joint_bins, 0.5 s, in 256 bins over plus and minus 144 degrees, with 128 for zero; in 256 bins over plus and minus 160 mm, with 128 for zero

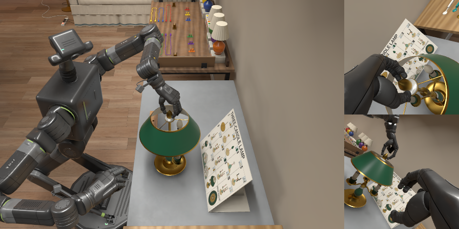R joints 119 112 -105 112 153 -62 -70, 332 -374 340, 35 54 -76, 41 64 65, 49, tips 15 15 124, 24 79 125, 6 78 125, -10 40 66, -22 39 60. L joints 120 21 -92 106 81 -78 72, 456 -19 371, 0 0 -100, -96 27 0, 28, tips 15 -25 124, 24 -68 126, 6 -68 126, -9 -40 59, -22 -39 54. Torso joints 258. Base. Camera 612 -890 1197, -12 72 -69, 99 16 0

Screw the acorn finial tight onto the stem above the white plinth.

128 128 128 128 128 128 128 130 128 128 128 128 128 128 128 128 128 128 128 128 128 128 128 128 128 128 128 128 128 128 70 128 127 128 128 128 128 128 129 128 127 129 131 128 128 131 128 128 128 128
